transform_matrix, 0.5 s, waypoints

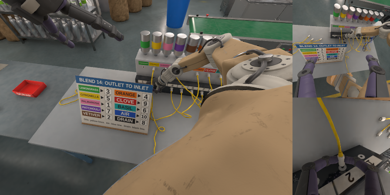R 450 -489 52, 50 8 -86, 78 38 49, 10, tips 0 -13 130, 0 13 130. L 366 -166 554, 11 -57 -82, -83 -51 25, 126, tips 0 75 146, 0 -74 147. Base. Head -45 52. Camera 69 -57 699, 43 -43 -79, -71 -71 0
right matrix: -0.370 0.784 0.498 0.450 0.921 0.381 0.085 -0.489 -0.123 0.490 -0.863 0.052; gripper: 0.010; thumb: 0.000 -0.013 0.130; index: 0.000 0.013 0.130
left matrix: 0.555 -0.825 0.106 0.366 -0.646 -0.508 -0.569 -0.166 0.524 0.248 -0.815 0.554; gripper: 0.126; thumb: 0.000 0.075 0.146; index: 0.000 -0.074 0.147
base: 0.000 0.000 0.000
head: -0.785 0.909

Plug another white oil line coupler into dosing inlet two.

right matrix: -0.370 0.784 0.498 0.458 0.921 0.381 0.084 -0.500 -0.124 0.490 -0.863 0.053; gripper: 0.000; thumb: 0.000 -0.001 0.122; index: 0.000 -0.006 0.118
left matrix: 0.555 -0.825 0.105 0.365 -0.646 -0.508 -0.570 -0.165 0.523 0.248 -0.815 0.554
